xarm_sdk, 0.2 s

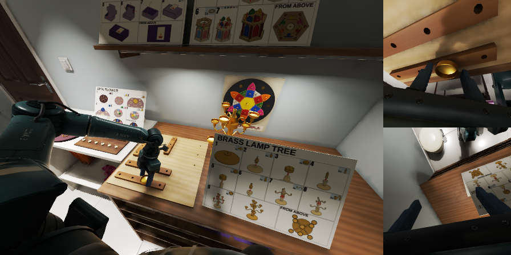R 349 -400 416, -1 0 -100, 0 100 0, 110. L 327 366 46, -33 16 -93, -43 -90 0, 55. Base. Head 25 35. Camera 109 37 559, 74 35 -57, 42 -91 0
right.set_servo_cartesian([349.0, -400.3, 416.4, -179.9, -0.8, 180.0])
right.set_gripper_position(850)
left.set_servo_cartesian([326.7, 366.2, 45.7, -179.9, 21.8, -25.3])
left.set_gripper_position(429)
base.move(0.0, 0.0, 0.0)
head.move(25.0, 35.1)

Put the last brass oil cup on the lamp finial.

right.set_servo_cartesian([349.0, -400.4, 416.6, -179.9, -0.8, 180.0])
left.set_servo_cartesian([326.8, 366.2, 45.8, -179.9, 21.7, -25.3])
left.set_gripper_position(120)
head.move(24.9, 35.0)
